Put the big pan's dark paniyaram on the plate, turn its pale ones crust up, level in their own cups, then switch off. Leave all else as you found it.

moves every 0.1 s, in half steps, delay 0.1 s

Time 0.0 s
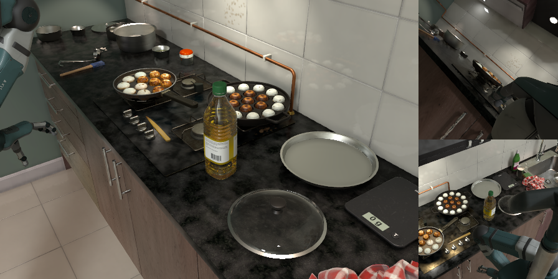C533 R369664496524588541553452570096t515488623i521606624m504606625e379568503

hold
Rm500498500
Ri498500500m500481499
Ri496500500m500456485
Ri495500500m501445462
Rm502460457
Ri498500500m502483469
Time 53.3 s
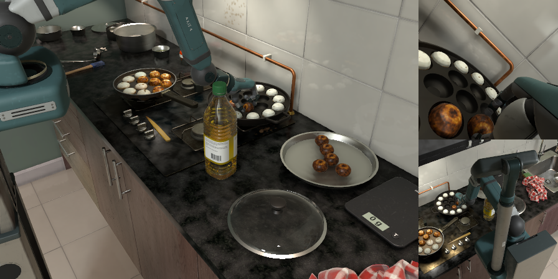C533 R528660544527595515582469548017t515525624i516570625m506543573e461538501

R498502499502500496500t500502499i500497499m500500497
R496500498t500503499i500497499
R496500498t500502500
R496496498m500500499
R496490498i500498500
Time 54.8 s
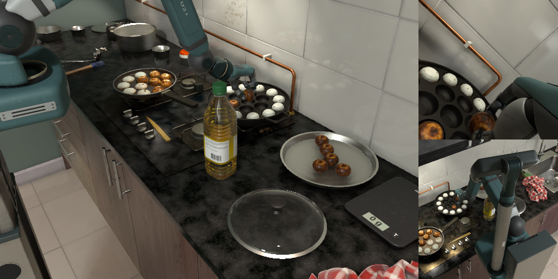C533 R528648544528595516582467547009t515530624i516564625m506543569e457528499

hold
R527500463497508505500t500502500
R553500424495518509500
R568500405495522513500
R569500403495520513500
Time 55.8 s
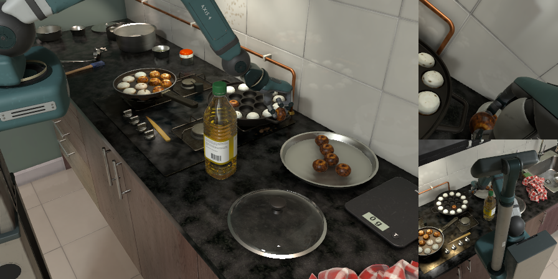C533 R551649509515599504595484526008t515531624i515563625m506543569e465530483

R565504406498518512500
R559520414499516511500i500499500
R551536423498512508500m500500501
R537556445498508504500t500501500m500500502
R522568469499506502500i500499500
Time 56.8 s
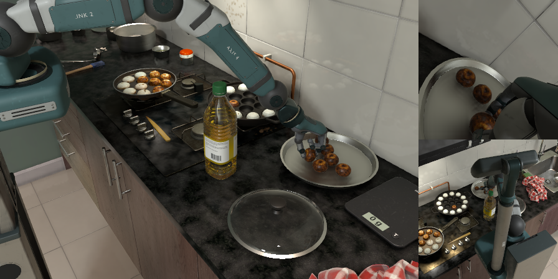C533 R568667485505600501599495511008t515530624i515564625m506543572e475554470

R498500499
Rt500501500
Rt500498500i500501500m500501501
Rt500494500i500505500m500501502
Rt500492500i500507500
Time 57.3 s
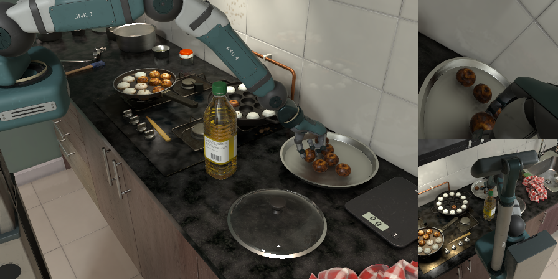C533 R568667485505600501599495511010t515529624i515565625m507543573e475554470

Rt500493500i500506500
hold
hold
hold
R500498500
R500492500
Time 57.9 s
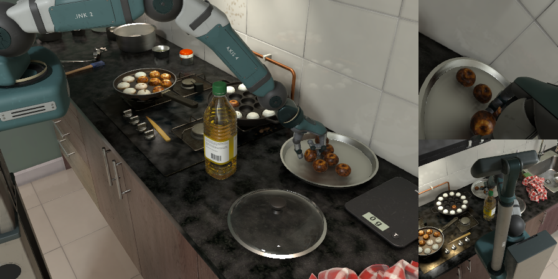C533 R568667485505600501599495511021t515522624i515572626m506544574e475554470

R498480504
R490448515500498500500
R477422529501494498500
R462420548500492496500
R450440566500488496500
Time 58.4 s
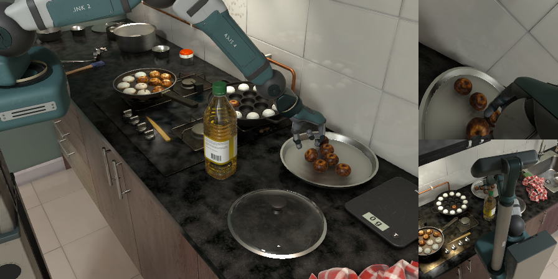C533 R566657488506600501599494513022t515521624i515572626m506544574e473544472

R441468579501486494500
R435486585502484492500t500501500
R432496586502484492500
R434498587502482492500i500499500
R433500589503482490500
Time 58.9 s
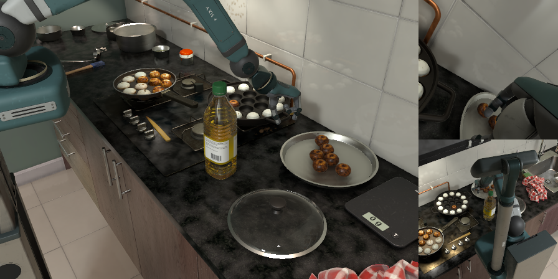C533 R551649507512599503596487525021t515522624i515572626m506544574e466530480

R432500591505482491500t500501500
R432498591505482491500
R431498588504480493500t500501500i500499500
R432500586504480493500
R432500586505480491500t500501500i500499500
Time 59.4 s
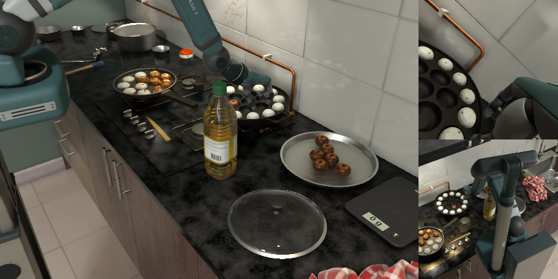C533 R534648529520598508589479540020t515523624i516571626m506544574e460527492

R433502584505482491500t499500500
R439506578506482494500t499500500
R449520563505486496500t500499500
R465528547504490497500
R481524526
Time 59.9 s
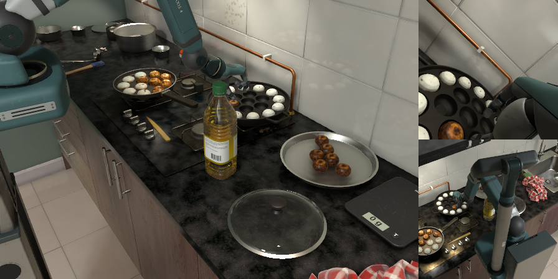C533 R519650549524596515580471552019t515523624i516570626m506544574e455527502

R492508510500498500500
Rt500501500
hold
R500502500
R500514500
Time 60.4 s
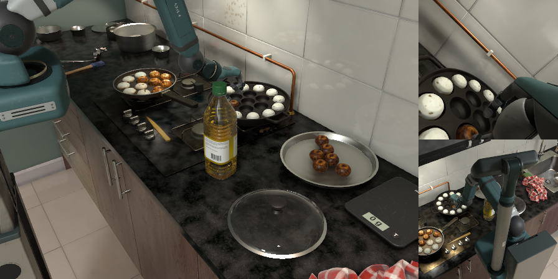C533 R517653552524596516579471554019t515523624i516570626m506544574e454530504

R498524499
R500526500
R502522501
R505518503501500498500
R507516504t500501500i500499500
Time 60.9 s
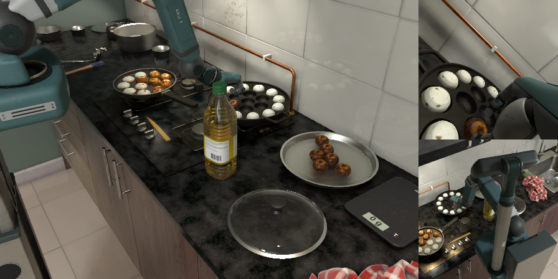C533 R517657552524596516579471554019t515524624i516570626m506544574e456534506

R505514503502500496500t500503499i500496499m500500498
R502508501502500496500m500500497
R498504499502500496500t500502500m500500497
Rm500500497
R496502498501500498500
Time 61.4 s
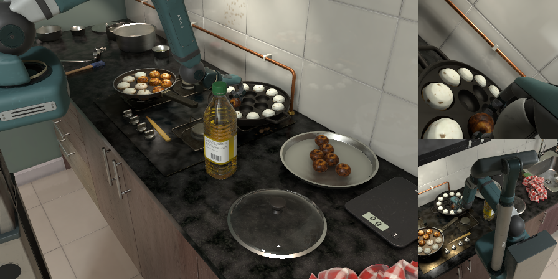C533 R518660552526595518578468554014t515527624i515568625m507544571e457537506

R496502498
R496498498t500501500i500498500
R496490498
R498476499
R500462500t500501500i500498500
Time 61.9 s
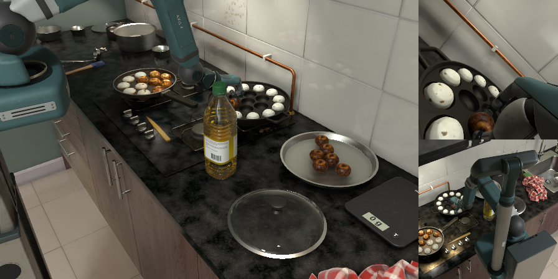C533 R517659552527595518578468554012t515528624i516567625m507544569e457536506

R500448500
R498444499i500498500
R500460500t500502500i500497500
R500484500
Rt500503499
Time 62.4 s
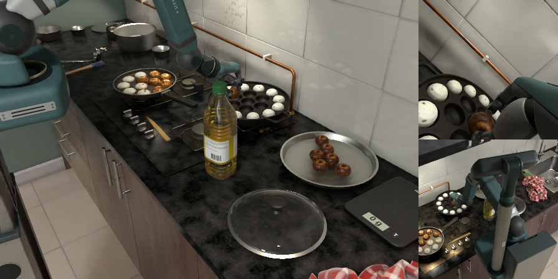C533 R517648552527594518578467554012t515528624i515566625m507544569e453527504

Ri500497499
R506500494500502500500
R529500468498508504500t500502500
R555500441495516509500
R572500423494518511500
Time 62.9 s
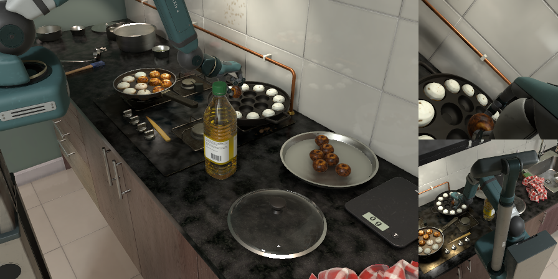C533 R519648550527595517579468552009t515530624i515564625m507544569e454527502

R574500419494518511500
R574500419494518511500
R574500419494518511500
R575500418494518511500
R576500416496518511500
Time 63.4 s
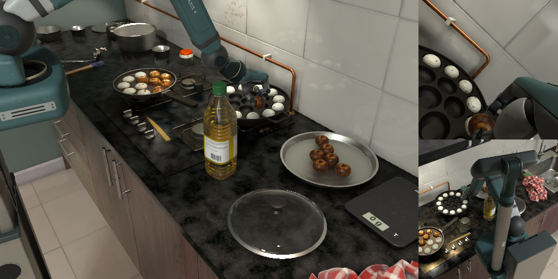C533 R537648530519598509589479540009t515530624i515563625m507544569e460528492

R575500418496518511500
R573502417496516511500
R572504418497516510500
R569510424497514510500
R560524432498512508500
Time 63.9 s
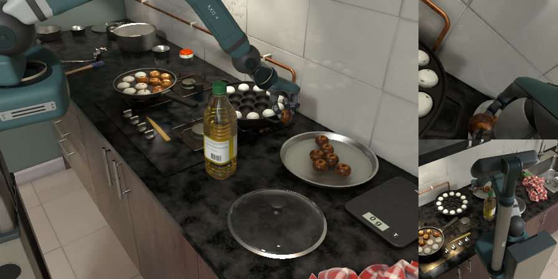C533 R555649510510599503596490526009t515530624i515563625m507544569e467534482

R549540444499510506500
R532558463499506502500
R519566478500504500500
R508562489
R504548493
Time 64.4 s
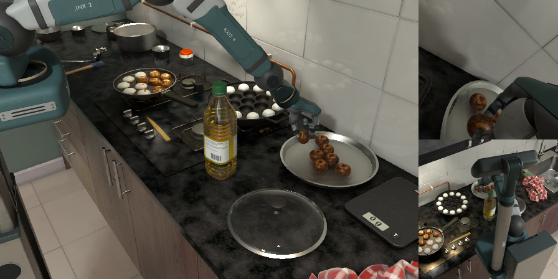C533 R566660498505600501598495518009t515530624i515563625m507544569e473548476

R500526496
R498510499
R500500500
hold
hold
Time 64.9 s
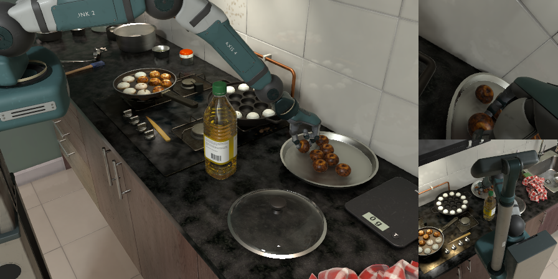C533 R566667497505600501598495518009t515530624i515563625m507544569e474554476

Rt500499500i500501500m500500501
Rt500495500i500506500m500500502
Rt500492500i500508500
Rt500493500m500500502
Rm500500502
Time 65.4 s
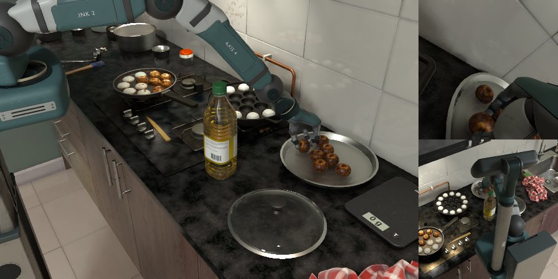C533 R566667497505600501598495518015t515526624i516568625m507544571e474554476

Rm500500503
R500492500
R499480502
R495450513500498500500
R489424528498494499500
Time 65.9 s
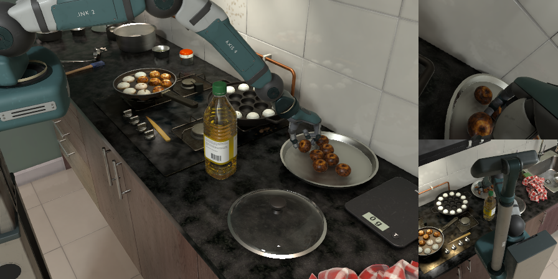C533 R566665497505600501598494518021t515522624i515572625m507544574e474553476

R483420548497488496500
R473436565496484495500
R465460581494478494500
R460480590493474492500
R456492592494472490500
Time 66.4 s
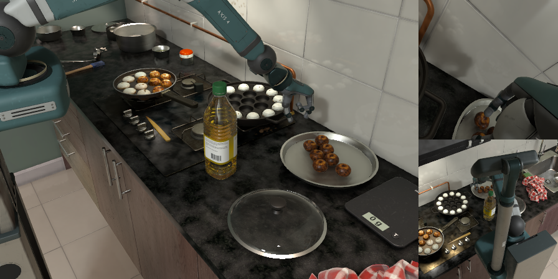C533 R561649510509600499595492530021t515522624i515572625m507544574e469538482

R455496594494472490500
R455498594494472490500
R457498595495472488500
R457498595495472488500
R458498589495474488500
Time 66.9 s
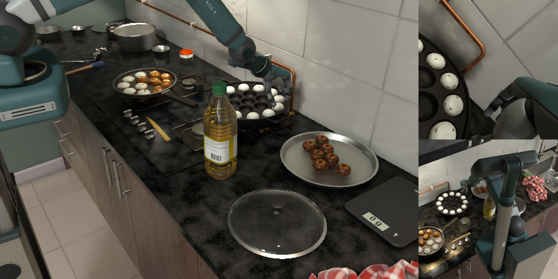C533 R551647533519598497584485552021t515522624i515572625m507544574e464535493

R471498557497484494500
R488500523499494497500
hold
hold
Ri500501501
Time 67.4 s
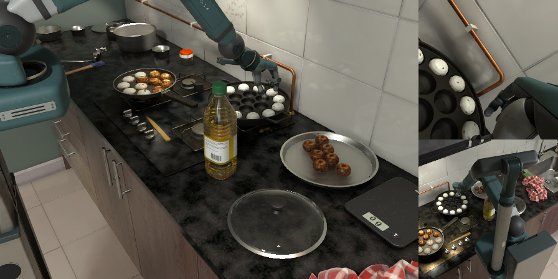C533 R545647545525597497576482563021t515522624i515572625m507544574e461535498

Rt515505501i500512501m499500505
Rt540526493i502531498m498510532
Rt551546477i505552485m497554550
Rt535560461i508556473m498597528
Rt501561455i509534480m500596493
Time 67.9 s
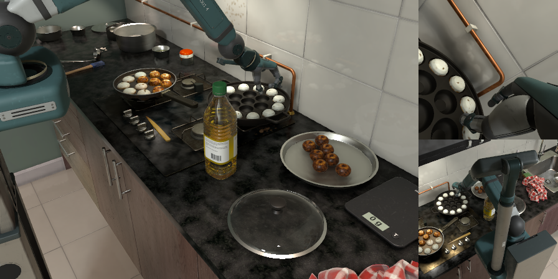C533 R545647545525597497576482563022t555544618i517604622m504556610e461535498

Ri506514489m501557476
Rt489516488i503505494m501511492
Rt498499502i498493507m500492506
Rt497485511i491463524m499457520
Rt489472514i491429527m500414501
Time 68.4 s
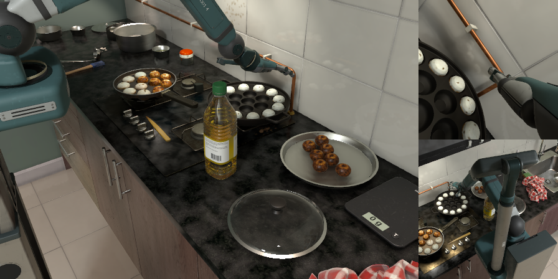C533 R545647545525597497576482563025t560601575i525639602m504645610e461535498

Rt476461508i495422514m502411464
Rt468459496i499449501m503443453
Rt477471492i501478497m502483469
Rt487484494i500496499
Ri501496499m500499494
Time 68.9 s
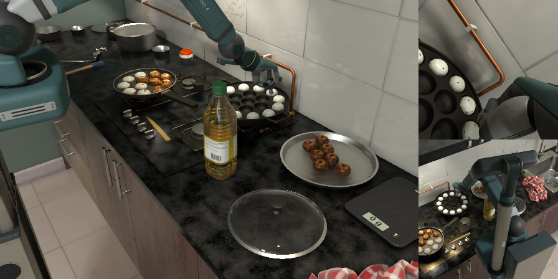C533 R545647545525597497576482563000t530552584i517551626m506544581e461535498

R504504502t497498499i500497499m500500495
R521524512t498498499i500497499m500500496
R537544520i500498499
R532538517t498498500
Rt499499500
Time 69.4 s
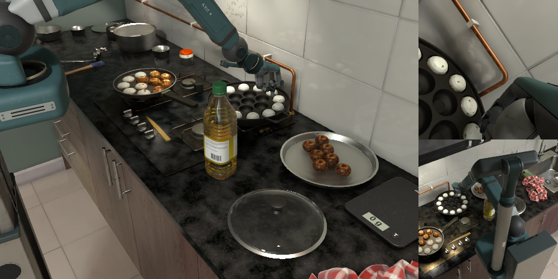C533 R549652547525597497576483563000t522545580i517548625m506544575e463541499

hold
Ri500502501
R500504500i500502501
R500520500
R500534500
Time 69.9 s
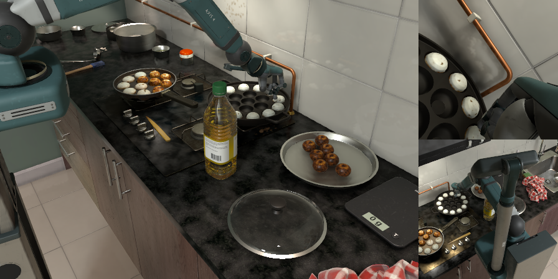C533 R551654548525597497576482563000t521544580i518547624m506544574e463544500

R499534497
R502524496
R503518495
R502514492
R502510492500502500500i499500500
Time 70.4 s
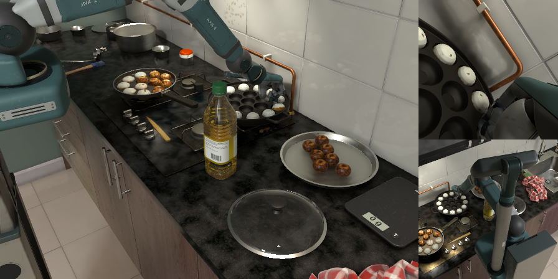C533 R551660548525597497576482562000t521544580i518548624m506544574e465550500

R503500495i499500500
R500464504500500500500
R497434505
R507446467500506500500
R520482426500512500500
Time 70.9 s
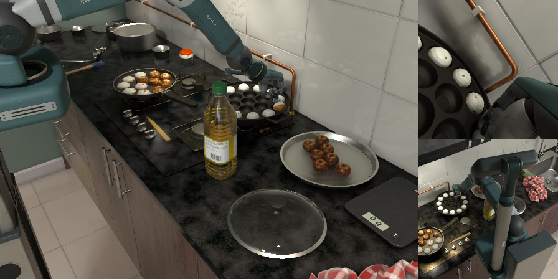C533 R551655548525597497576482562000t521544580i517548625m506544574e464545500

R520520431500510500500
R510540465
R502534492
R499510506
R494484524500496500500
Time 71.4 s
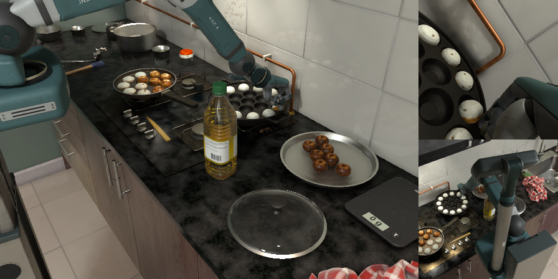C533 R554658537525597495580482558000t521544580i517548625m506544574e466546495

R489470544500492500500
R486474554500492500500
R486492551500492500500
R488514534
R494526519
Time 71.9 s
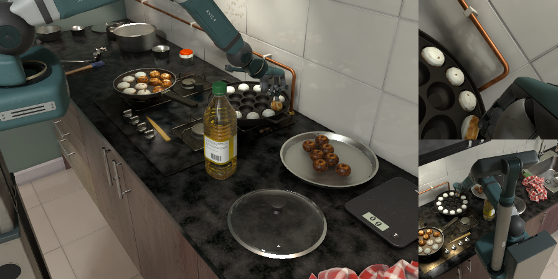C533 R551654546525597496577482562000t521544580i517548624m506544574e464544499

R497524505
R501512503500500500500
R501486510500498500500
R503466524500496500500
R505472553500494500500
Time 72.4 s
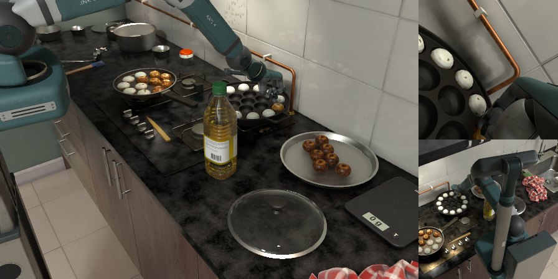C533 R551657549525597497576482563000t521544580i517548624m506544574e464547500

R508492573500492500500
R506504556500492500500
R503502524
hold
R498498499
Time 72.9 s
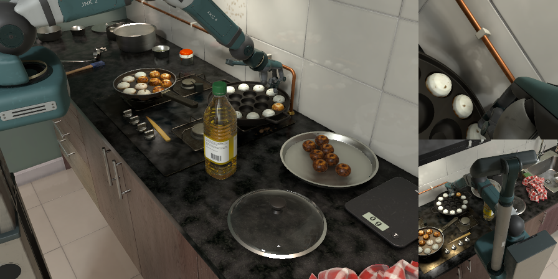C533 R552654561525597498572483567000t521544580i517548625m506544574e462551504

R500504500
R499520502
R500534500
R500534500
R501524498
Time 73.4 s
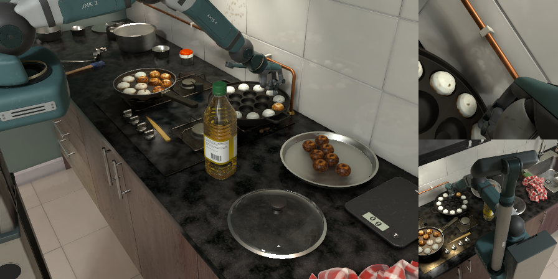C533 R552657561525597498572482567000t521544580i517548625m506544574e463554505

R502522492499502502500
R506520489
R506510494i500499500
R501496498
R496462503
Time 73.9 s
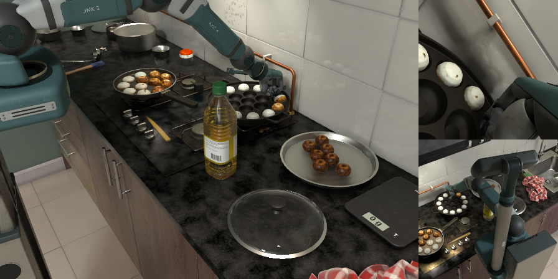C533 R553662560525597498573483566000t521544580i517548624m506544574e463558505

R498436504
R522446473500504500500
R546482441500510500500
R546520445500510500500
R524540472
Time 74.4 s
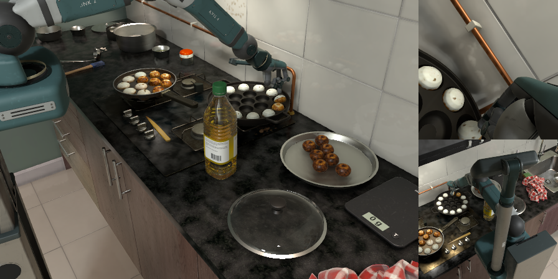C533 R557652555525597497575483564000t521544580i517547624m506544574e464551502

R504534493500502500500
R495510504
R482484520501496498500
R469470536500492500500
R462474541500492500500
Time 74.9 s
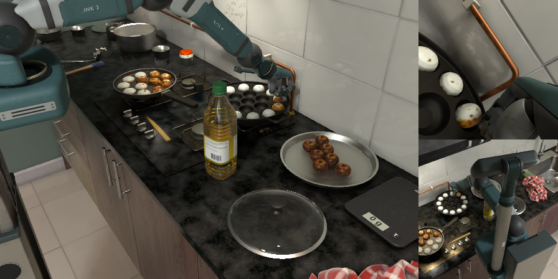C533 R558657553525597497576482563000t521544580i517548624m506544574e465555501

R464490537500492500500
R475512525
R488524514
R495524504
R499516502
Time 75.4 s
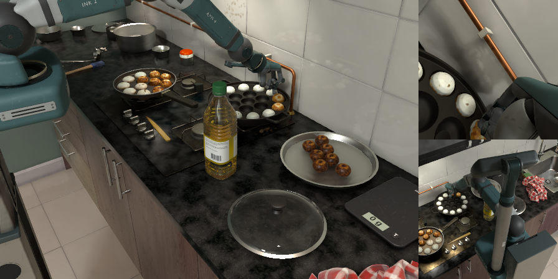C533 R551656561525597498572482567000t521544580i517547624m506544574e462552505

R498488512502498496500
R490468526504496493500
R482472554509492484500
R476494573512488482500
R481506556509492487500
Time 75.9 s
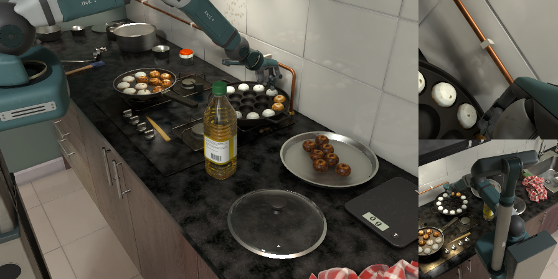C533 R550653567530595502569476568000t521544580i517547624m506544574e461551507

R494502524
R498500504
R498500499501500498500
hold
hold
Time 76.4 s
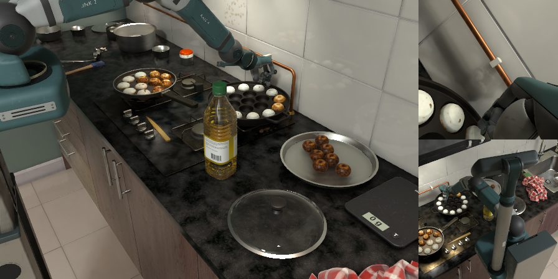C533 R547654574536593508565469570000t521544580i517547624m506544574e459553510

R500518500
R500534500
R500536500
R503524499
R503518495
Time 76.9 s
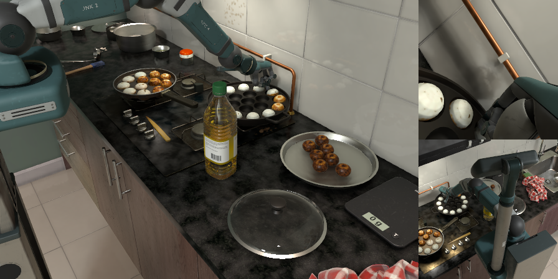C533 R547659574536593508565469570000t521544580i517548624m506544574e460557510

R504514493
R503508495
R503498499
R498464504
R496434503
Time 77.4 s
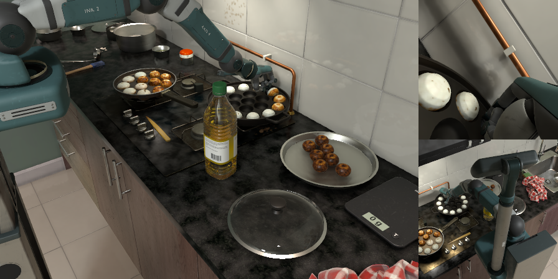C533 R548661573536593507565469569000t521544580i517547624m506544574e460560510

R518444471500506500500
R543482437499512502500
R541524442499510502500
R523542471
R504534493
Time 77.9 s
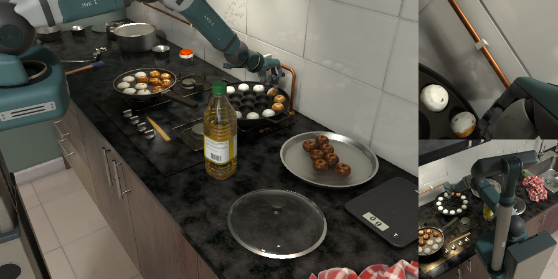C533 R554654565536593506569470566000t521544580i517547624m506544574e462553506

R498508504
R484484521501496498500
R473470537500492500500
R466474545500492500500
R468490542500492500500
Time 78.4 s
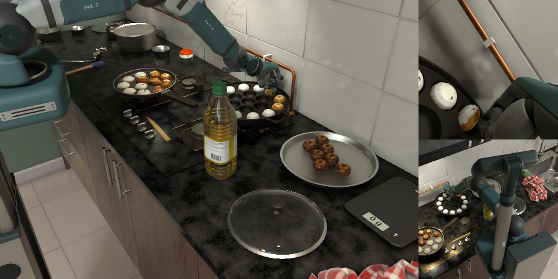C533 R552655568536593506567469567000t521544580i517547624m506544574e461554507

R477512526
R488524514
R495524504
R499514502500500500500
R492486507498498504500
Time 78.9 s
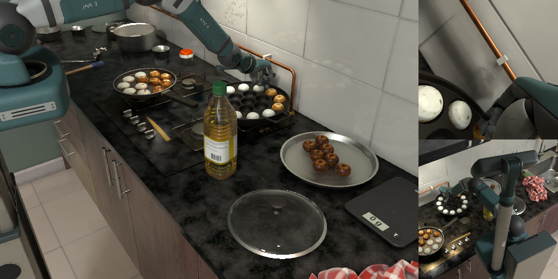C533 R547657574536593508565469570000t521544580i517548624m506544574e460556510

R481466517494496506500
R460470540491492513500
R444492552485488519500
R457502541
R481500517494496506500
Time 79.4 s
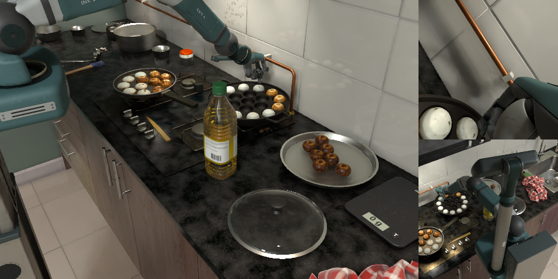C533 R539653581528596503563479575000t521544580i517548624m506544574e456551513

R496500503499500502500
R500498500
R500504500
R500518500
R500534500
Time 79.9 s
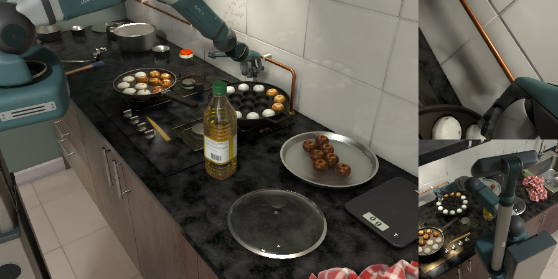C533 R537654583525597502562483576000t521544580i517548624m506544574e456551514

R501534498
R501524498
R503520495
R506514494500502500500
R506510494
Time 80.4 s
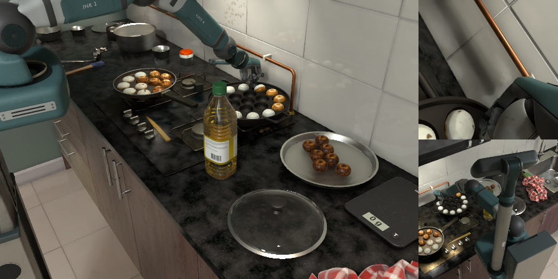C533 R537660583525597502562483576000t521544580i517548624m506544574e456557515

R501498498
R495462504
R496434503
R523446471500506500500
R549482440500512500500
